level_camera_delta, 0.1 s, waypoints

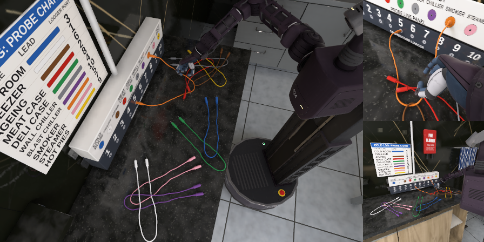R -9 841 738, -7 91 -42, -98 0 18, 13, tips 14 22 90, 14 58 92, 5 36 62, -8 34 56, -18 33 50. Base. Camera 903, -3 87 50, 100 3 0

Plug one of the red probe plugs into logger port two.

R500501488500500500501t499500500i500500500m500501499r500500499l500500500
